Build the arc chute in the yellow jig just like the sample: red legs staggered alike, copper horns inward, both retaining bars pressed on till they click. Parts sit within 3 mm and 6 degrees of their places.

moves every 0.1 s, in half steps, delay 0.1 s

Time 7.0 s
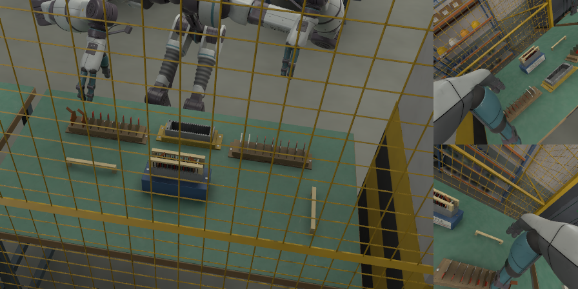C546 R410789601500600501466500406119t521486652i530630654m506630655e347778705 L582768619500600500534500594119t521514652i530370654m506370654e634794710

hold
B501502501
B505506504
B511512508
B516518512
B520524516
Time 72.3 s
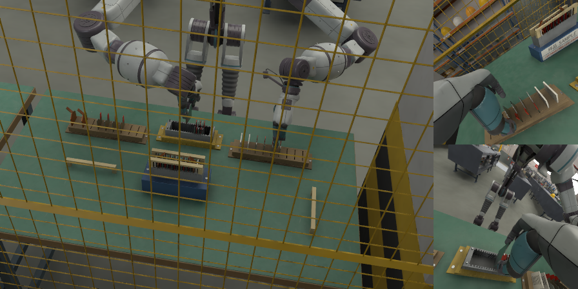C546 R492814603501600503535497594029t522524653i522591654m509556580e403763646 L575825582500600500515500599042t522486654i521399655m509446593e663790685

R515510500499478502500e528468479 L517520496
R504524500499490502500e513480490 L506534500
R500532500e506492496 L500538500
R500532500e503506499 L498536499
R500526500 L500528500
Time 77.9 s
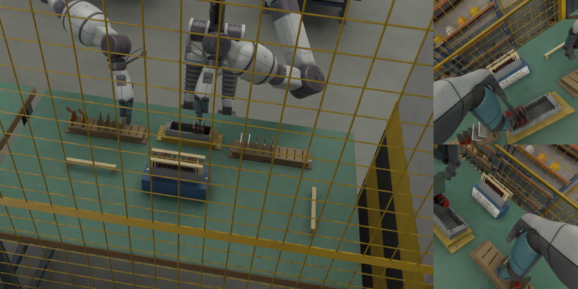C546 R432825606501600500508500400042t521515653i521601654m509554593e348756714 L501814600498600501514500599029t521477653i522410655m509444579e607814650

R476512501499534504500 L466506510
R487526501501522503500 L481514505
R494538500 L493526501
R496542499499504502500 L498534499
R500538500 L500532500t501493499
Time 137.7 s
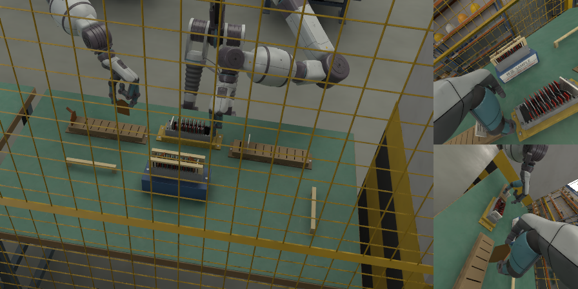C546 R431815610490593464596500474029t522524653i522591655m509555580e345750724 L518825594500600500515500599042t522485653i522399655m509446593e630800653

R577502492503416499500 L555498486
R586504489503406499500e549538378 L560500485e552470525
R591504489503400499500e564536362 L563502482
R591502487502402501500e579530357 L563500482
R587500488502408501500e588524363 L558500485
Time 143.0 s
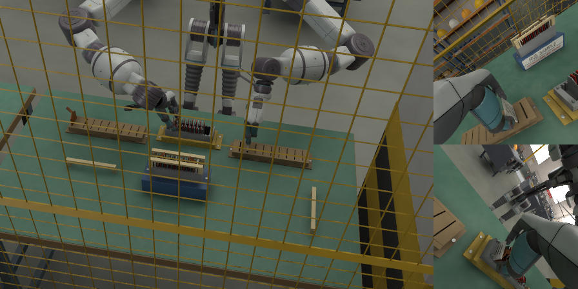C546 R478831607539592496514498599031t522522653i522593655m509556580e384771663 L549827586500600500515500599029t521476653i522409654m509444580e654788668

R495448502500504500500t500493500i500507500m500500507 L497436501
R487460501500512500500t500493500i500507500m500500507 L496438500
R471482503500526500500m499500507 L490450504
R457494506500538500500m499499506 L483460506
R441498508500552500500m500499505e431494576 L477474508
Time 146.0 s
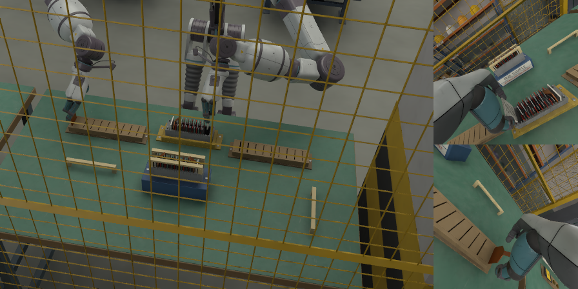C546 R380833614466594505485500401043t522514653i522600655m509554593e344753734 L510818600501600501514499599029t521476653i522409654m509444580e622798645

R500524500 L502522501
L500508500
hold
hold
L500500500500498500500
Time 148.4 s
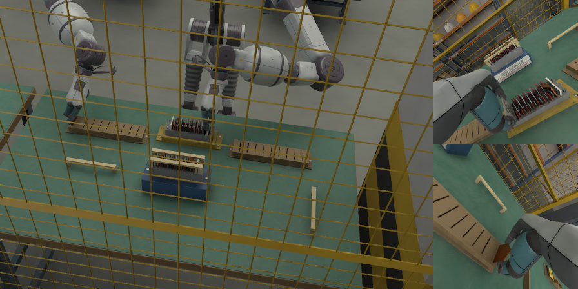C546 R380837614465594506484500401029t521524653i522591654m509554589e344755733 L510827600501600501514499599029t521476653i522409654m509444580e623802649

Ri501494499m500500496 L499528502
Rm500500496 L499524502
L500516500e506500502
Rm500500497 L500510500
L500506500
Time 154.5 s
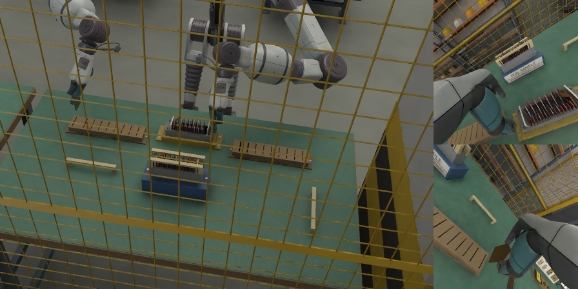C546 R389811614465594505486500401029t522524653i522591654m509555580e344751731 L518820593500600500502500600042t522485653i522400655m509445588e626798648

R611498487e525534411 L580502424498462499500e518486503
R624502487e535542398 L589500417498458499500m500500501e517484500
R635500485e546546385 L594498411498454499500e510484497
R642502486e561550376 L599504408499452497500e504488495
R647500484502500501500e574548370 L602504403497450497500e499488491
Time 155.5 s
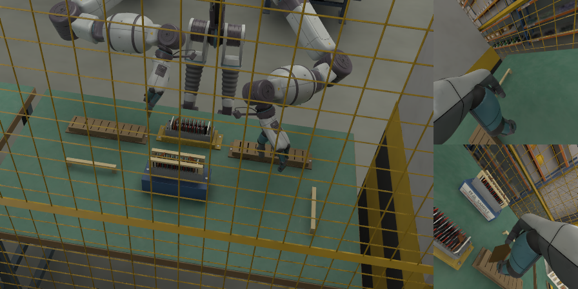C546 R459810606465594505486500401029t522524653i522591654m509555580e376773672 L568824547501600500427501568042t522485653i521399655m509446593e628793645

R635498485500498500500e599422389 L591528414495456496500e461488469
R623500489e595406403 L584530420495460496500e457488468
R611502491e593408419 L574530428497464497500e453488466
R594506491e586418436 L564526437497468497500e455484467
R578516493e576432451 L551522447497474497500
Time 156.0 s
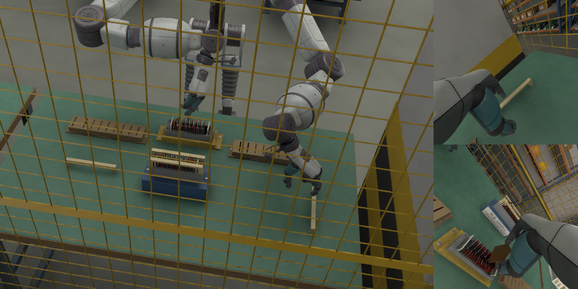C546 R494811603464593505486500401029t522524653i522591654m509555580e403755644 L592832525502600500406502535042t522485653i521399655m509446593e617789637

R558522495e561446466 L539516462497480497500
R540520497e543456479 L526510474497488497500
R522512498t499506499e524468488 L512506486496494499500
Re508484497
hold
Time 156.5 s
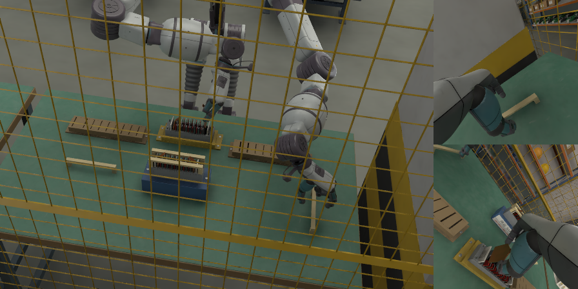C546 R509815601464593505486500401029t522524653i522591654m509555580e419741635 L602836515503600500402503519042t522485653i521399655m509446593e608785631

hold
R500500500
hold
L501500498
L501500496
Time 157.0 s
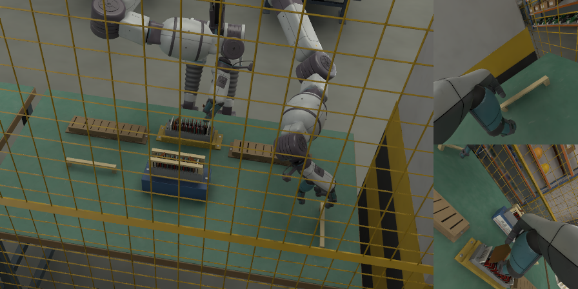C546 R509816601465593505486500401029t521524653i522591654m509555580e419741635 L602836515504600500402504519042t522485653i521399655m509446593e608786631

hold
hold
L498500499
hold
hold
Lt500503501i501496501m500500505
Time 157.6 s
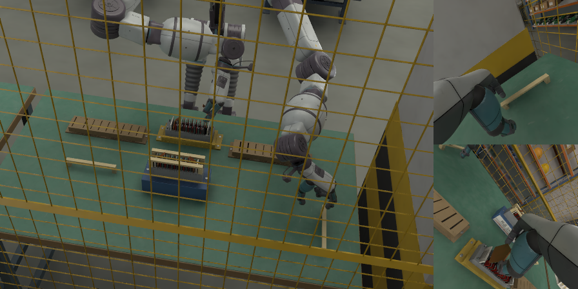C546 R509816601465593505486500401029t521524653i522591654m509555580e419741635 L602836515504600499402504519042t522485653i521399655m509446593e608785631

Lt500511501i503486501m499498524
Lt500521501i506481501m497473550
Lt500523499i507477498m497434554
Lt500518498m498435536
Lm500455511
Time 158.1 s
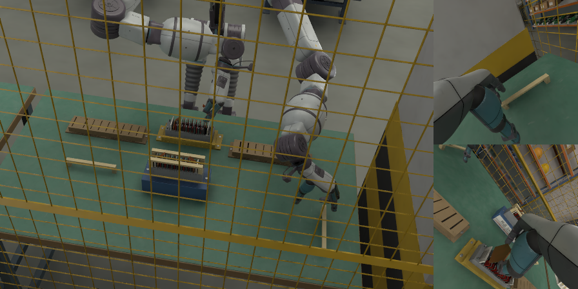C546 R509816601465593505486500401029t521524653i522591654m509555580e419741635 L602836515504600499402504519097t521508653i528375655m505405651e608785631

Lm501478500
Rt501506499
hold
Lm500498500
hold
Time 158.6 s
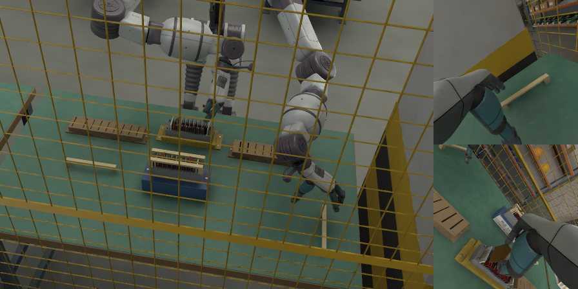C546 R509816601465593505486500401029t521524653i522591654m509555580e419741635 L602836515504600499402504519119t522514652i529371654m506370654e608785631

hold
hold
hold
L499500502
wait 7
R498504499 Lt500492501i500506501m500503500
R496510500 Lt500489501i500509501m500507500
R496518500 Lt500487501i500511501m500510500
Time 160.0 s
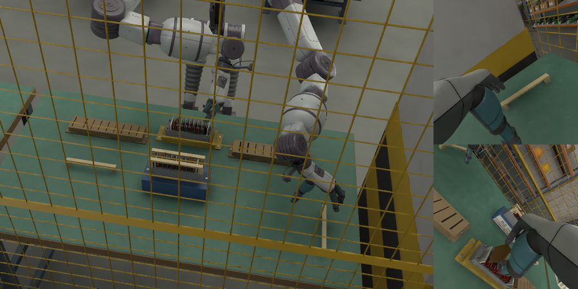C546 R508816601465593505486500401029t521524653i522591654m509555580e418741636 L602836515504600499402504519119t522512652i529372654m506370654e608785631

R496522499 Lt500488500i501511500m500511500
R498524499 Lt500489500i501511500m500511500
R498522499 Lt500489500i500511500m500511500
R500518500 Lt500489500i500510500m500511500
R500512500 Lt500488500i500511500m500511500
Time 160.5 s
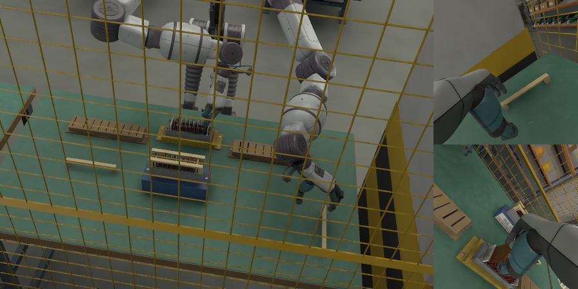C546 R508822601465593505486501401029t521524653i522591654m509555580e418745636 L602836515504600499402504519084t522493653i530391655m506387654e608785631

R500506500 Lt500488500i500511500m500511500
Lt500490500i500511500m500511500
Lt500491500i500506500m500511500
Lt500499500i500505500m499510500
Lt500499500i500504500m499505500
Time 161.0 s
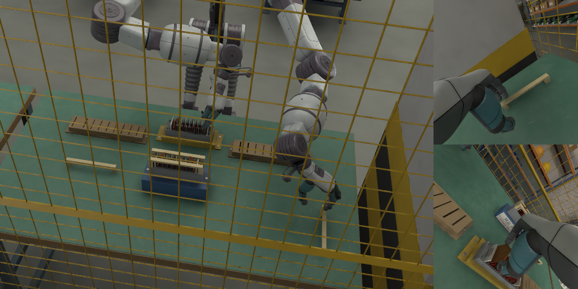C546 R508823601465593505486500401029t521524653i522591654m509555580e418746636 L602836515504600499402504519051t522477653i530406655m506404654e608785631

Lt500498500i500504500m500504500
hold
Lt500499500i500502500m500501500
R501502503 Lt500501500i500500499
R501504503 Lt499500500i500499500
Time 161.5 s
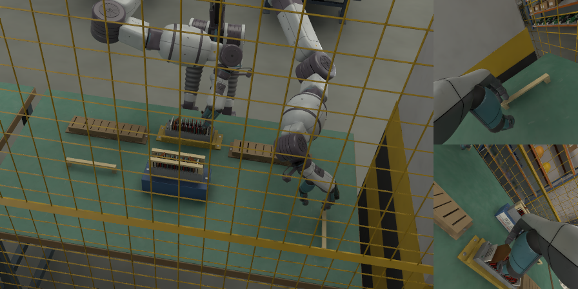C546 R508823601465593505486500401029t521524653i522591654m509555580e418746636 L602836515504600499402504519043t522474653i530411655m506411654e608785631

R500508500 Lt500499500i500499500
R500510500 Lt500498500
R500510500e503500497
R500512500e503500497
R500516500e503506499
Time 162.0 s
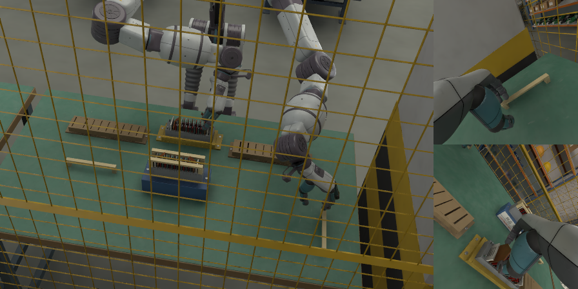C546 R508826601464593505486500401029t521524653i522591654m509555580e419747636 L602836515504600500402504519042t522474653i530410655m506410654e608786631

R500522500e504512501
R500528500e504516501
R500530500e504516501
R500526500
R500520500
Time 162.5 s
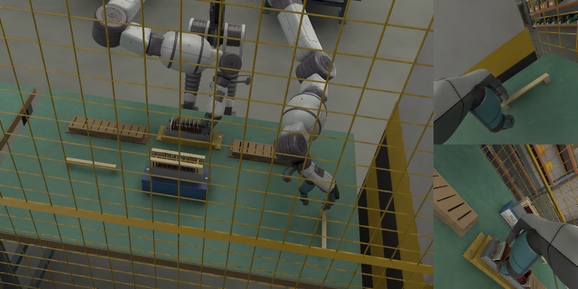C546 R508833601464593505486501401029t522524653i522591654m509555580e419750636 L602836515504600500402504519042t522473653i530410655m506410654e608786631

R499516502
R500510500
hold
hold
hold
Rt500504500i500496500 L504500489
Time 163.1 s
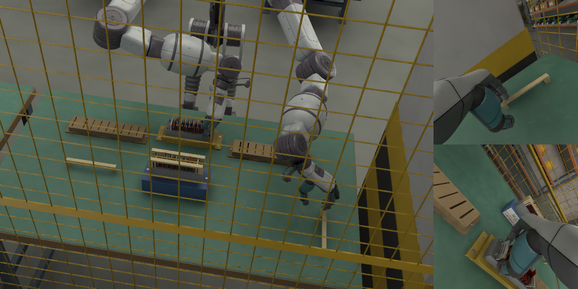C546 R508836601465593505486500401029t522524653i522591654m509555580e420752636 L602836515504600499402504519042t522473653i530410655m506410654e608785631

R500498500t500501500i500499500 L510498476
R500486500t500499500i500501500 L514496460
R500470500 L519498447
R498450499t500499500i500501500e494468498 L522496440498498499500
R498442499t500498500i500503500m500500503e494462498 L521496442
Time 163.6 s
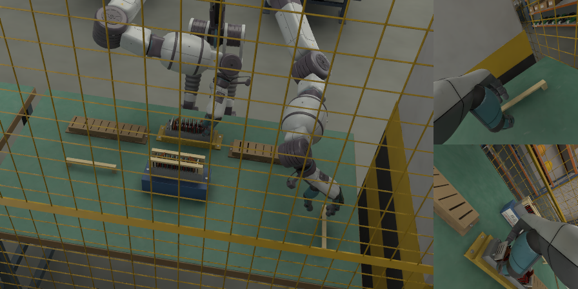C546 R508832601465593505486500401031t522523653i522592655m509555580e419751636 L605836507503600500402503519042t522473653i530410655m506410654e601780625

R493446497t500494500i500507500m500499507 L517496453
R483460493t500493500i500508500m500499509 L513498468
R467478487501500496500t500494500m500500507 L507500483497500497500
R448492479500500496500m500500505
R428498471499500493500m500500503e426490535
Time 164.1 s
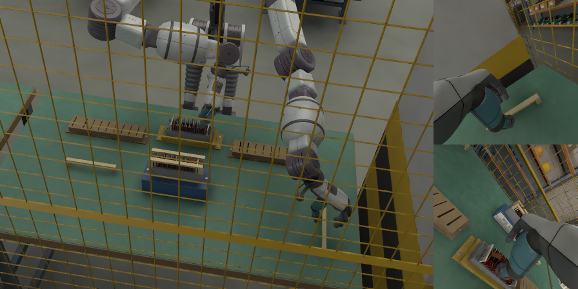C546 R504821600466594505487501401041t522516653i522600655m509554589e414744637 L609836497503600500402503518042t522473653i530410655m506410654e583767617

R415498466497500490500m500500503e415488545
R400498460497500490500e404490556
R389500455496500488500e400494566
R380502450496500488500e398496576
R375500447496498488500e403496581
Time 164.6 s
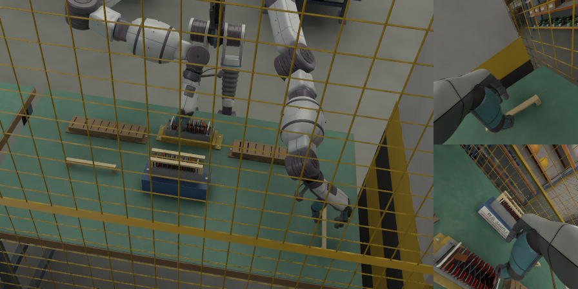C546 R480821590473596504487500401043t522515653i522601655m509554593e391741650 L609836497504600499402504518042t522473653i530410655m506410654e584768617

R371504446494498487500e410498584
R368516449495500485500e420508582
R368520447495500485500e432510578
R369526445496500488500e444512570
R375530447496500488500e457512558
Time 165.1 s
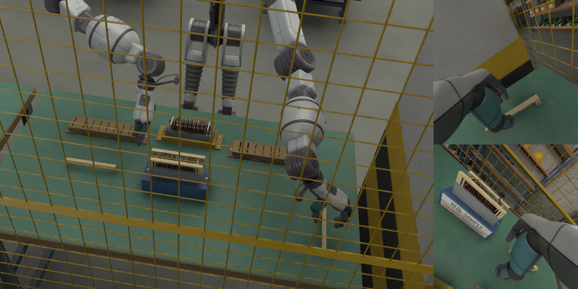C546 R446823575485599500487498401043t522515653i522601655m509554593e369742671 L609836497504600499402504518042t522473653i530410655m506410654e584768617

R381534452496498488500e465514549
R393532455494500487500e474514539
R404534459496500490500e482514529
R420532468497500492500e490514520
R433526473496500494500e493510512
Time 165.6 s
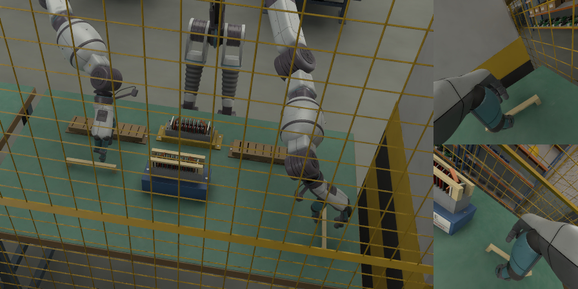C546 R417832563495600498488497401043t522515653i522601655m509554593e361745683 L609836497504600499402504518042t522473653i530410655m506410654e584768617

R454518479498500495500
R472516489499500497500
R488504493
R496502499498500499500
hold
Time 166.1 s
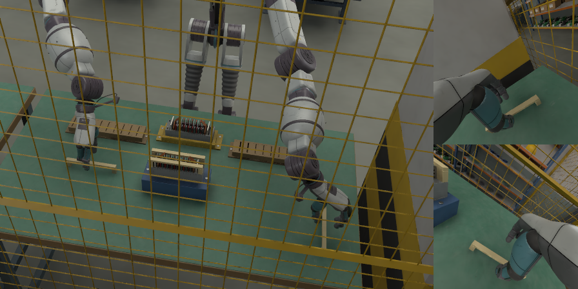C546 R405836558499600497488496401043t522515653i522601655m509554593e360746685 L609836496504600499402504518042t522473653i530410655m506410654e584768617

hold
hold
Rt500497501i500505501m499500505
Rt500488501i503514501m498502524
Rt500479501i506519501m497527550
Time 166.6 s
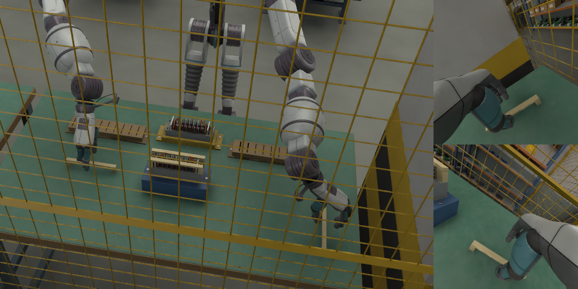C546 R405836558499600496488496401046t522513653i522604655m508554596e360747685 L609836497504600499402504518042t522473653i530410655m506410654e584768617

Rt500477499i507523498m498567554
Rt500483498i506516498m499565536
Ri503508498m500545511
Rm500522500
hold
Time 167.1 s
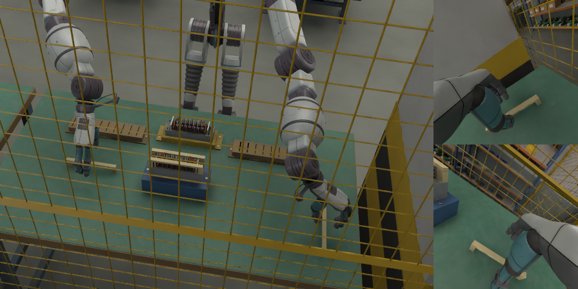C546 R405836558499600496488496401118t522487652i530628654m506622655e360747685 L609836497504600499402504518042t522473653i530410655m506410654e584768617

hold
hold
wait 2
R499500502t500508501i500497500m500496500 L500504500t500497500i500503500m500503500
R500500506t500512501i500493500m500493500 L499510502t500496500i500505500m500505500
R499500508t500514501i500491500m500490500 L499516502t500496500i500505500
